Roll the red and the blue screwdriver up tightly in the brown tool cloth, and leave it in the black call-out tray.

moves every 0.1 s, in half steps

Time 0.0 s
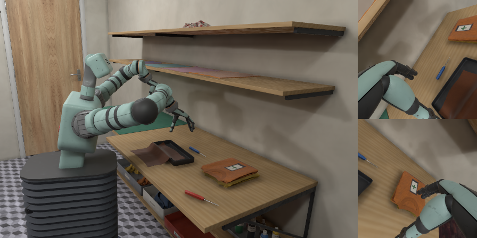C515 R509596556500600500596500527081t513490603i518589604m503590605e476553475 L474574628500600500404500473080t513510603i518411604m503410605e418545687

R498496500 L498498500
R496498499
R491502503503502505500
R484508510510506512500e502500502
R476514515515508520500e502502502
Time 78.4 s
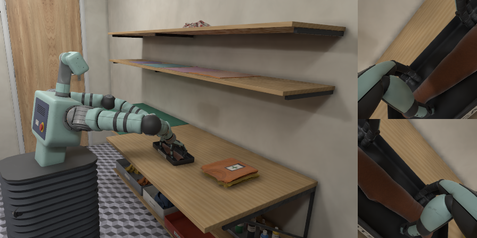C515 R506651607500600500589500546051t512508605i518571605m504571606e475581526 L488651642500600500411500454050t512492605i518430606m503429606e398585653

R497484501 L496484499
R497470501 L496470499
R496454499 L493454500
R492442494e497468493 L488442499
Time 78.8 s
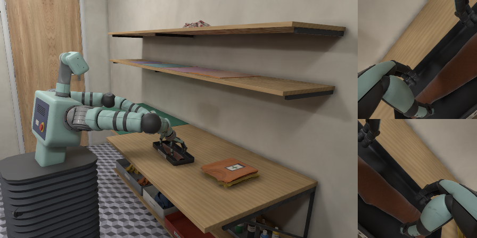C515 R506645607500600500589500546051t512508605i518571605m504571606e475578525 L488645641500600500411500454050t512492605i518430606m503429606e398581654

R482436483 L475436498
R471436471 L458436494
R462434463 L445434492e481438540
R459436461 L441436492e474432536
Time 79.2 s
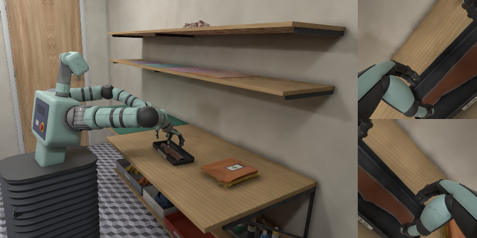C515 R501632601500600500589499546051t512508605i518571605m504571606e472569517 L481632640501600500411501454050t512492605i518430606m503429606e394569663

R464448467 L449448493e478450526
R475462476 L464462496
R486478488 L481480500
L493492500
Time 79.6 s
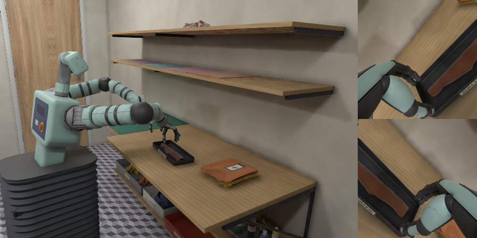C515 R495624596500600500589499546051t512508605i518571605m504571606e469565511 L473624639501600500411501454050t512492605i518430606m503429606e390560667

hold
hold
hold
hold
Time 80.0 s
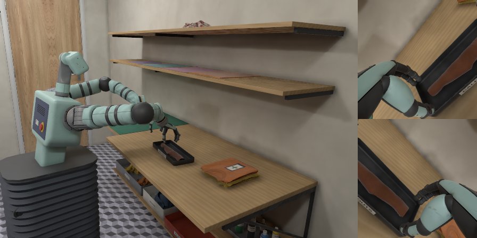C515 R495624596500600500589500546051t512508605i518571605m504571606e469565511 L473624639500600500411500454050t512492605i518430606m503429606e390560667

hold
hold
hold
hold
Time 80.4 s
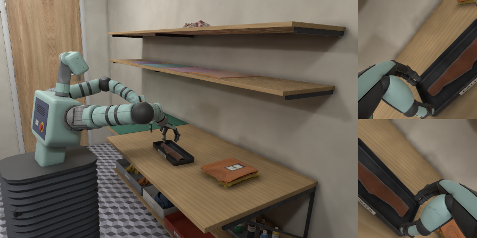C515 R495624596500600500589500546051t512508605i518571605m504571606e469565511 L473624639500600500411500454050t512492605i518430606m503429606e390560667

hold
hold
hold
hold
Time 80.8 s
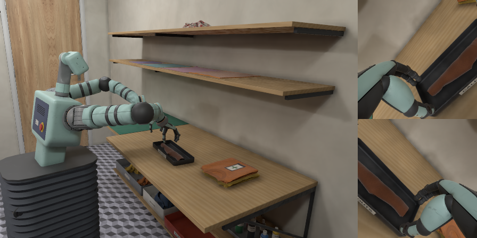C515 R495624596500600500589500546051t512508605i518571605m504571606e469565511 L473624639500600500411500454050t512492605i518430606m503429606e390560667

done
